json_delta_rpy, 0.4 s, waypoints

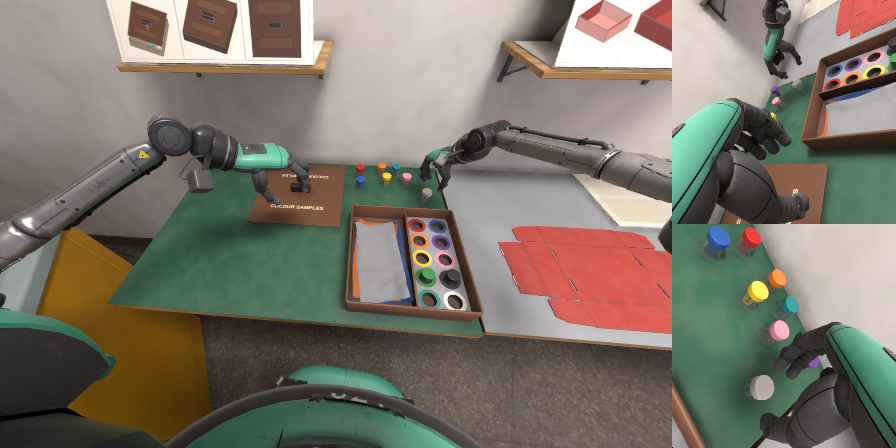R 679 -204 105, 3 -15 -99, 85 53 -6, 43, tips 15 18 124, 24 76 126, 6 76 125, -10 40 66, -21 39 60. L 455 163 227, 13 -20 -97, -54 81 -24, 50, tips 15 -14 124, 21 -79 126, 4 -79 125, -13 -79 122, -28 -82 109. Base. Head 8 46. Camera 120 11 561, 62 10 -78, 14 -99 -1

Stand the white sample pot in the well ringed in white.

{"right": {"position": {"x": 26.3, "y": -2.7, "z": -37.8}, "rotation": {"roll": -0.1, "pitch": 0.2, "yaw": 0.7}, "thumb": {"thumb_x": 0.1, "thumb_y": 0.0, "thumb_z": 0.0}, "index": {"index_x": -0.1, "index_y": -0.7, "index_z": 0.0}, "middle": {"middle_x": 0.0, "middle_y": 0.1, "middle_z": 0.0}, "ring": {"ring_x": 0.0, "ring_y": 0.1, "ring_z": 0.1}, "little": {"little_x": 0.2, "little_y": -0.1, "little_z": 0.0}}, "left": {"position": {"x": -0.3, "y": 0.0, "z": 0.3}, "thumb": {"thumb_x": 0.1, "thumb_y": 0.3, "thumb_z": 0.0}, "index": {"index_x": 0.0, "index_y": -0.2, "index_z": 0.0}, "middle": {"middle_x": 0.0, "middle_y": -0.1, "middle_z": 0.0}, "ring": {"ring_x": 0.0, "ring_y": -0.2, "ring_z": 0.0}, "little": {"little_x": 0.0, "little_y": -0.2, "little_z": 0.0}}, "base": {"forward": 0.1, "left": 0.0, "turn_left": 0.0}, "head": {"pan": 0.1, "tilt": 0.0}}
